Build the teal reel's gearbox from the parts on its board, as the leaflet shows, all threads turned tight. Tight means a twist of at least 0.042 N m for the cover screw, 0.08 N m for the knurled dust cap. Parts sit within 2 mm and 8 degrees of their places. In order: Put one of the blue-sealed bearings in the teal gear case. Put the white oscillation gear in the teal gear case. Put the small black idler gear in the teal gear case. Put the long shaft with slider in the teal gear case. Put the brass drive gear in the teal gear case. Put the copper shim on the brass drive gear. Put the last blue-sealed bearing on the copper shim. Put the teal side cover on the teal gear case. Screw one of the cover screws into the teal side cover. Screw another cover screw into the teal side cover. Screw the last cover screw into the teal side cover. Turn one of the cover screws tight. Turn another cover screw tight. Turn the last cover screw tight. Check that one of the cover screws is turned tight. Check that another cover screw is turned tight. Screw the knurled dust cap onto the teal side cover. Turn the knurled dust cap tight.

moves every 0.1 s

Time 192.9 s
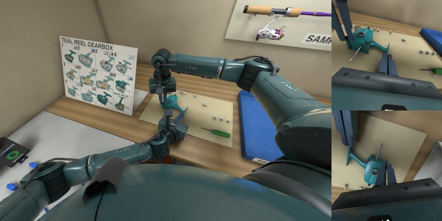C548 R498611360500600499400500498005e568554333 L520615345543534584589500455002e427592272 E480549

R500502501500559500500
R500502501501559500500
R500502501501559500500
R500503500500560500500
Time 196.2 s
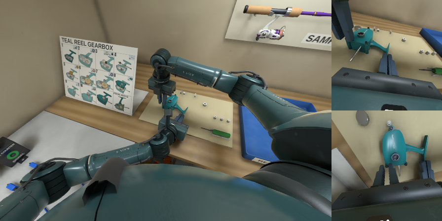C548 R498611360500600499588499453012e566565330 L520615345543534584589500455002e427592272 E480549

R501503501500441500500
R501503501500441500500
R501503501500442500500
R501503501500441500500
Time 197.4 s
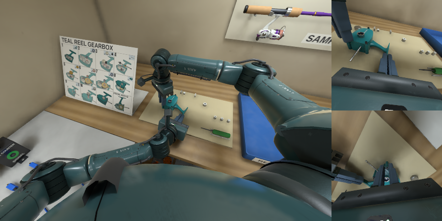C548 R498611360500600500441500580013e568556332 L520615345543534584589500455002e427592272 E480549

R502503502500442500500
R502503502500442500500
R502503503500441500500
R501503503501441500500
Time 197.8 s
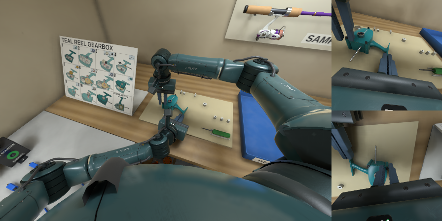C548 R498611360500600499400500508013e568554333 L520615345543534584589500455002e427592272 E480549

R500503503501441500500
R500503502500441500500
R501503502500445500488
R500503501500465500500
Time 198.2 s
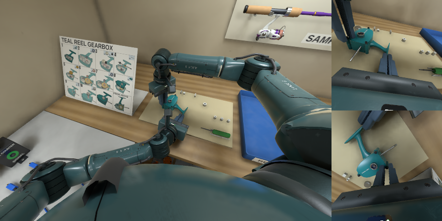C548 R499611360500600499427500431008e568552333 L520615345543534584589500455002e427592272 E480549

R499503501500486500500
hold
hold
hold
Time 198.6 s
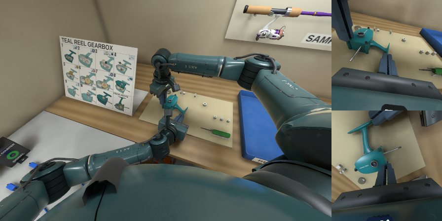C548 R499611360500600499436500423005e568552333 L520615345543534584589500455002e427592272 E480549

R499503500501523500500
R499503500501546500500
R499503500500556500500
R500503501500557501500
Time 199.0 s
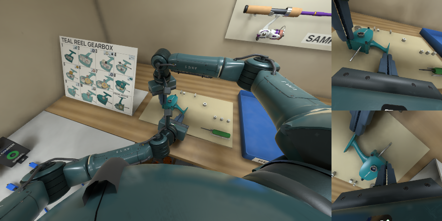C548 R498611360500600500406500465005e568553333 L520615345543534584589500455002e427592272 E480549

R500503501501557500500
R500503501500557500500
R500503501500558500500
R500503501501558500500
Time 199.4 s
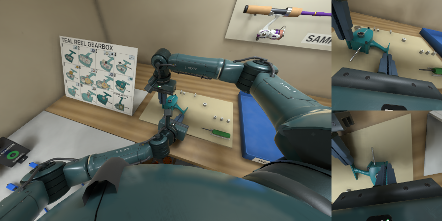C548 R498611360500600499411500546005e568555332 L520615345543534584589500455002e427592272 E480549

R501503500501557500500
R501503500500557500500
R501503500500557500500
R501503500500554500500
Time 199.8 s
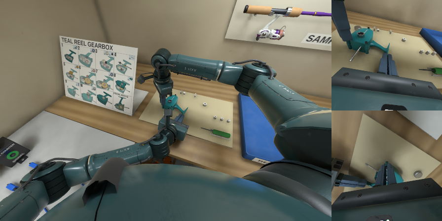C549 R498611360500600500474500597005e568557332 L520615345543534584589500455002e427592271 E480549

R501503500500535500500
hold
hold
hold
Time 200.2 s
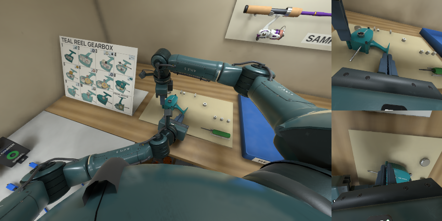C548 R498611360500600500504500600005e568558332 L520615345543534584589500455002e427592271 E480549

R501503499500511500500
R501503499500522500500
R501503499500526500500
R501503499500525500500
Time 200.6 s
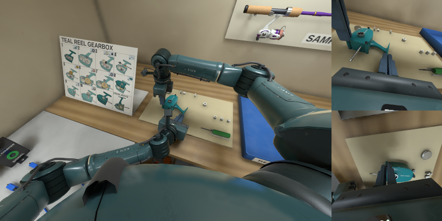C549 R498611360500600500529500596005e568559331 L520615345543534584589500455002e427592271 E480549

R500500500500490500500
hold
hold
hold
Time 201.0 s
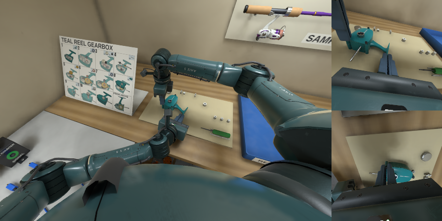C549 R498611360500600500520500598005e568558332 L520615345543534584589500455002e427592271 E480549

hold
R500501500500520500500
R501503501500540500500
R501503501500547500500
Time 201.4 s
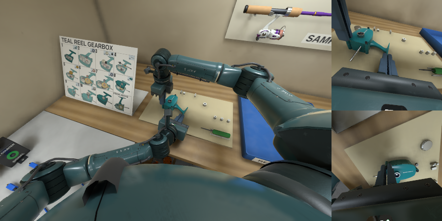C549 R498611360500600500554500584005e568559331 L520615345543534584589500455002e427592271 E480549

R501503500500548500500
R501503500500548500500
R501503500500548500500
R501503500500549500500
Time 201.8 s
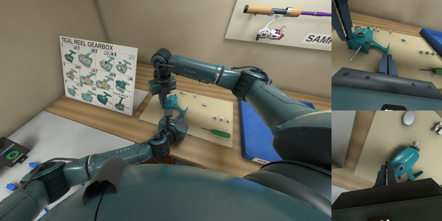C548 R498611360500600500596500530005e567561331 L520615345543534584589500455002e427592271 E480549

R501503500500546500510
R501503500500529500507
hold
hold
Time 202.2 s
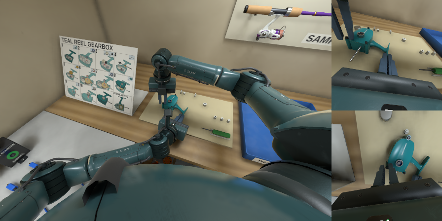C549 R498611361499600500600501495012e567563330 L520615345543534584589500455002e427592271 E480549

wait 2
R501498499500499499500
R502492498500495499500
R502487498500483500500
R502486498500471500500
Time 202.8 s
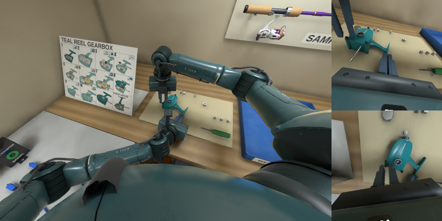C549 R499608360500600500600500506012e568561331 L520615345543534584589500455002e427592271 E480549

R503491498500459500500
R505496497500450500500
R505500496500445500500
R505500497500444500500
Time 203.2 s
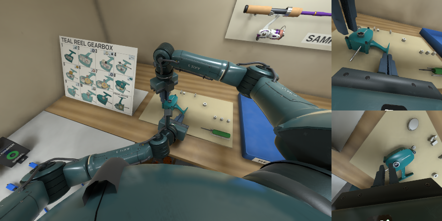C549 R501605359500600500572500569012e570558331 L520615345543534584589500455002e427592271 E480549

R505499497500445500500
R505499496499445500500
R505499496500445499500
R505499497500445499500
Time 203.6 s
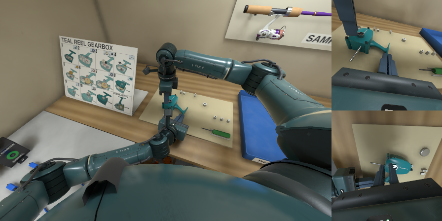C549 R503605357500600500499500600012e573556331 L520615345543534584589500455002e427592271 E480549

R505500497500445500500
R505500496500444500500
R505500496500444500500
R505499497500445500500
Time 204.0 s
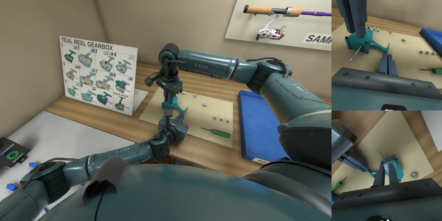C549 R505605356500600500426500568012e576554330 L520615345543534584589500455002e427592271 E480549

R505499497500445500500
R505499497500445499500
R505500496500445499500
R505500496500445500500
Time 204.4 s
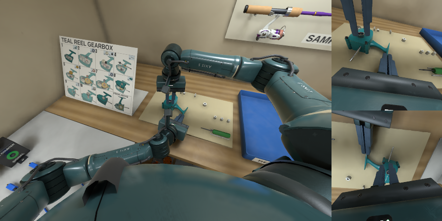C549 R507604354500600500400500493012e579552330 L520615345543534584589500455002e427592271 E480549

R505502497500449500500
R504504498500457500500
R502506498500471499500
R501507499500484499500
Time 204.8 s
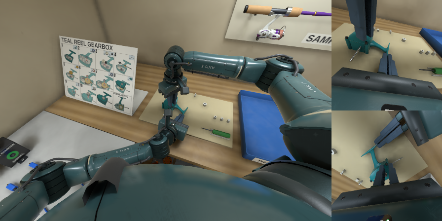C549 R509606353500600500423500436012e581552329 L520615345543534584589500455002e427592271 E480549

R500505500500493500500
hold
hold
hold
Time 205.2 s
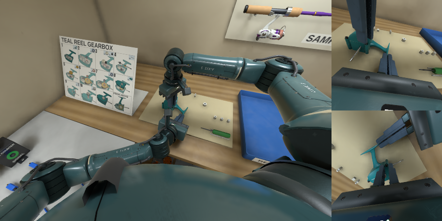C549 R509607353500600500427500431012e581552329 L520615345543534584589500455002e427592271 E480549

R500501500500493500500
R500503500500487500500
R501505501500484500500
R501507501500483499500
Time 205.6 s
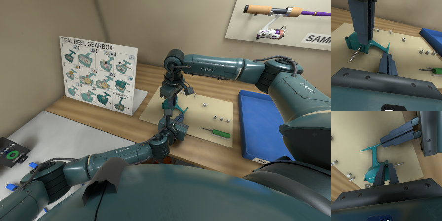C549 R509609353500600500442500419012e581552329 L520615345543534584589500455002e427592271 E480549

R500506500500489499500
R499504500500496500500
R500502500
hold
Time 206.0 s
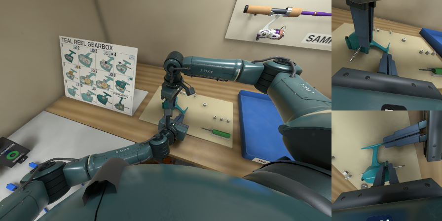C549 R509610353500600500447500415012e580553329 L520615345543534584589500455002e427592271 E480549

hold
R500500500500500500496
hold
R500500500500500500497
R500500500500500500497
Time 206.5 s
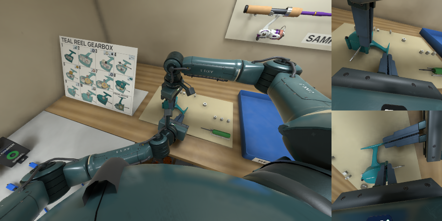C549 R509610353500600500448500415006e580553329 L520615345543534584589500455002e427592271 E480549

hold
hold
R500500500500500500504
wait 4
R500500500500525500500
R500500500500549500500
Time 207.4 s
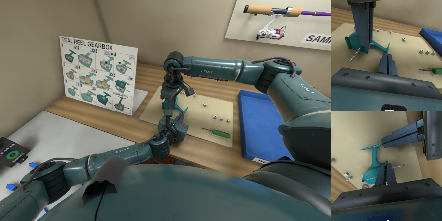C549 R509610353500600500436500423005e580553329 L520615345543534584589500455002e427592271 E480549

R500500500500558500500
R500500500500559500500
R500500500500559500500
R500500500500559500500
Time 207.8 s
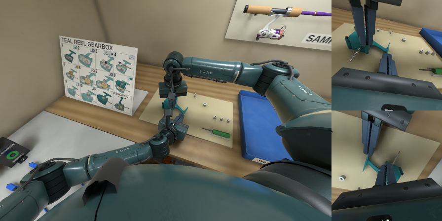C549 R509610353500600500400500499005e580555329 L520615345543534584589500455002e427592271 E480549

R500500500500559500500
R500500500500559500500
R500500500501559500500
R500500500501560500500
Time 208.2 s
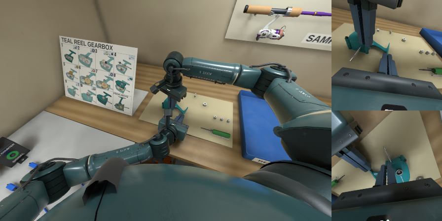C549 R509610353500600500435500576005e580558328 L520615345543534584589500455002e427592271 E480549

R501500500500560500500
R501500500500559501500
R500500500500559500500
R500500500500559500500
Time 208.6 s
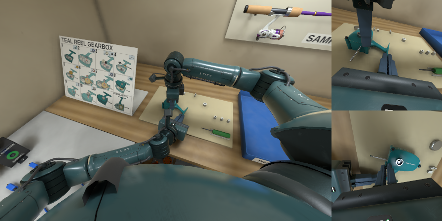C549 R509610353500600500517500599005e580560328 L520615345543534584589500454002e427592271 E480549

R500500500500559500500
R500500500500559500500
R500500500500559500500e500503499
R500500500500559500500
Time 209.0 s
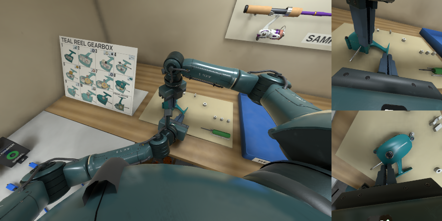C549 R509610353500600500586500551005e579562327 L520615345543534584589500455002e427592271 E480549

R500500500500560500500
R500500500500560499500
R500500500500559500500
R500500500500559500500
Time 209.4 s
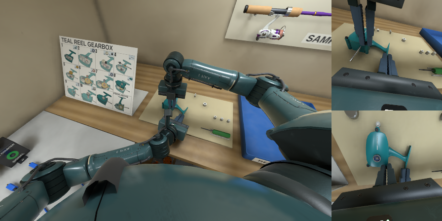C549 R509610353500600500594500466005e579565326 L520615345543534584589500455002e427592271 E480549

R500500500500559500500
R500500500500559500500
R500500500500559500500
R500500500500555500510
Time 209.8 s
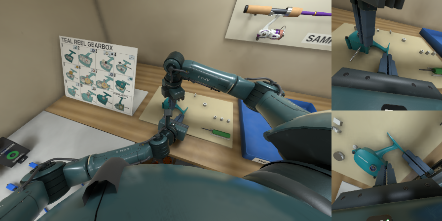C549 R509610353500600500534500406005e578569325 L520615345543534584589500455002e427592271 E480549

R500500500500535500507
R500500500500513500500
R500500500500502500500
hold
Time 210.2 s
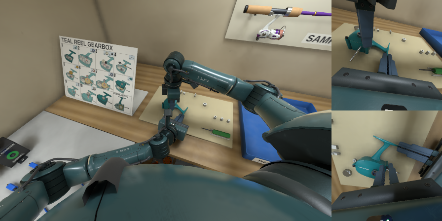C549 R509610353500600500503500400012e577570325 L520615345543534584589500455002e427592271 E480549

hold
R500500500500476500500
R500500500500452500500
R500500500500443500500
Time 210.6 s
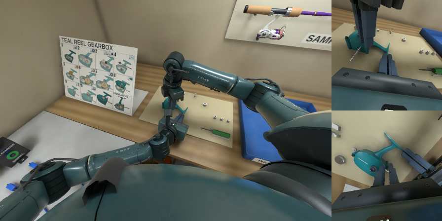C549 R509610353500600500546500411012e578569325 L520615345543534584589500455002e427592271 E480549

R500500500500442500500
R500500500500441500500
R500500500500441500500
R500500500500442500500
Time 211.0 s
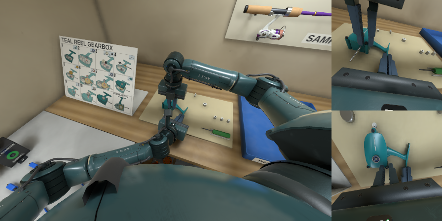C549 R509610353500600500598500478012e579565326 L520615345543534584589500455002e427592271 E480549

R500500500500442500500
R500500500500442500500
R500500500500442500500
R500500500500442500500
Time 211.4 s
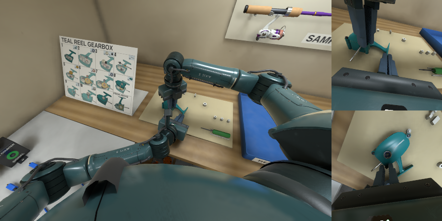C549 R509610353500600500586500550012e579562327 L520615345543534584589500455002e427592271 E480549

R500500500500441500500
R500500500500441500500
R500500500500442500500
R500500500500442500500
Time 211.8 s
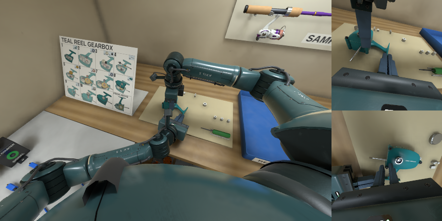C549 R509611353500600500507500600012e580560328 L520615345543534584589500455002e427592271 E480549

R500500500500442500500
R500500500500442500500
R500500500500442500500
R500500500500441500500
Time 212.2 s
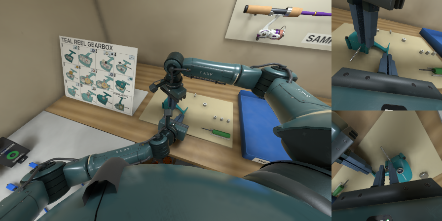C549 R509611353500600500429500570012e580557328 L520615345543534584589500455002e427592271 E480549

R500500500500441499500
R500500500500442499500
R500500500499442500500
R500500500499441500500
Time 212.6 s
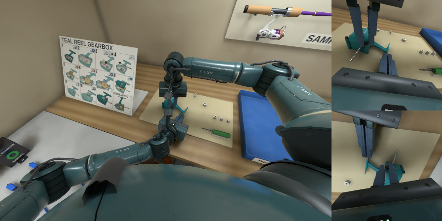C549 R509610353500600500400500492012e580555329 L520615345543534584589500455002e427592271 E480549

R500500500500442500500
R500500500500442500500
R500500500500446500496
R500500501500465500500
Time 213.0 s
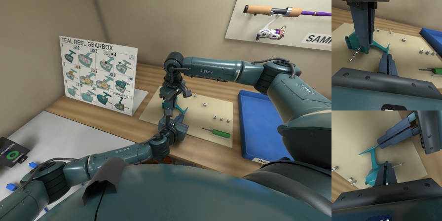C549 R509611353500600500437500423007e580554329 L520615345543534584589500455002e427592271 E480549

R500500500500487500497
hold
hold
hold
R500500500500524500500
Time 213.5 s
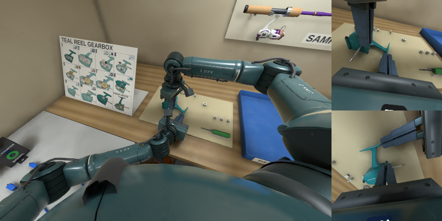C549 R509611353500600500441500420005e580554329 L520615345543534584589500455002e427592271 E480549

R500500500500548500504
R500500500500558500500
R500500500500558500500
R500500500500558500500
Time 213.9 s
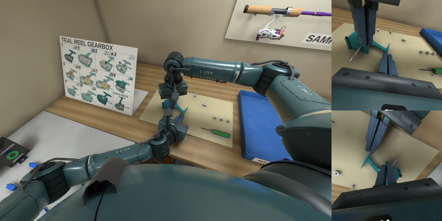C549 R509611353500600500401500484005e580555329 L520615345543534584589500455002e427592271 E480549

R500500500500558500500
R500500500500559500500e500501500
R500500500500559500500
R501500500500558500500
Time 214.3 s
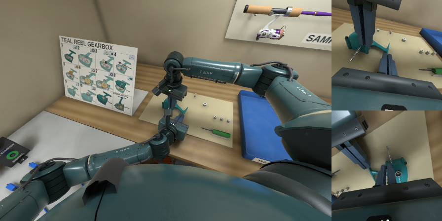C549 R509610353500600500424500565005e580556329 L520614345543534584589500455002e427592271 E480549

R501500500500558500500
R500500500500559500500
R500500500500559499500
R500500500500558500500
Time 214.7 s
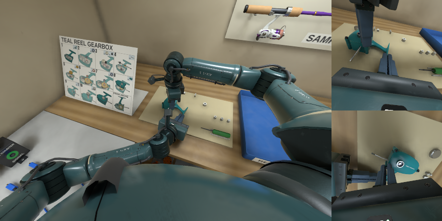C549 R509610353500600500500500600005e580559328 L520614345543534584589500455002e427592271 E480549

R500500500500558500500
R500500500500558500500
R500500500500558500500
R500500500500559500500
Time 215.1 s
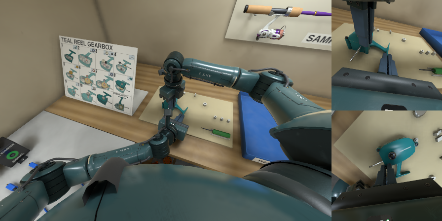C549 R509610353500600500575500566005e579561327 L520614345543534584589500455002e427592271 E480549

R500500500500559500500
R500501500500558500500
R500501500500558500500
R500501500500559500500
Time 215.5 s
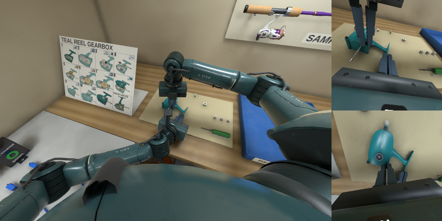C549 R509610353500600500599500485005e579564327 L520614345543534584589500455002e427592271 E480549

R500501500500559500500
R500501500500558500500
R500501500500558500500
R500501500500558500500
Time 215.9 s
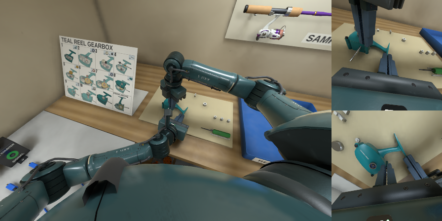C549 R509610353500600500553500415005e578568326 L520614345543534584589500455002e427592271 E480549

R500501500500555500510
R500501500500535500507
R500501500500513500500
hold
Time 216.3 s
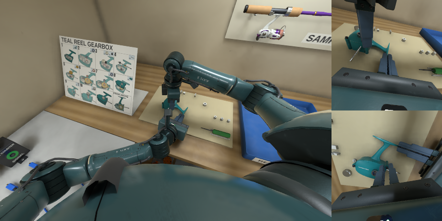C549 R509610353500600500503500400012e577570325 L520614345543534584589500455002e427592271 E480549

hold
hold
R500501500500476500500
R500501500500452499500
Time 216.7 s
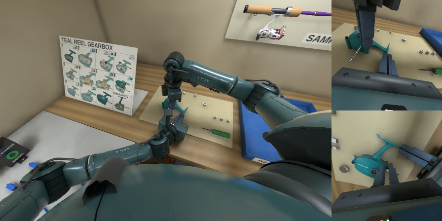C549 R509610353500600500525500403012e577569325 L520614345543534584589500455002e427592271 E480549

R500501500500442500500
R499501499499441500500
R499501499499441500500
R500501500500441500500
